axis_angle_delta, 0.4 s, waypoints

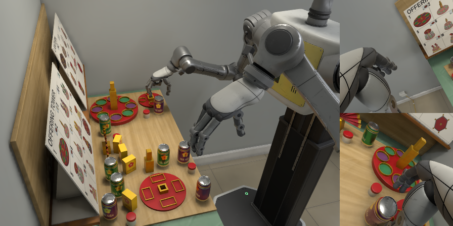R 367 -528 136, 0 0 -100, 91 -42 0, 70, tips 12 8 134, 26 94 136, 7 94 135, -11 44 71. L 572 239 515, 0 0 -100, -100 0 0, 104, tips 9 10 133, 25 -112 135, 7 -113 135, -11 -113 131. Base. Camera 907 649 948, -37 -72 -59, -90 43 4

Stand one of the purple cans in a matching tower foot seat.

right position: 0.0 0.0 -0.9; gripper: 7.0; thumb: 0.0 0.1 0.0; index: 0.0 0.0 0.0; middle: 0.0 -0.1 0.0; ring: 0.0 0.0 0.0
left position: 0.0 0.0 0.0; rotation: -0.41 -0.86 -0.31 0.1
base: 0.0 0.0 0.0
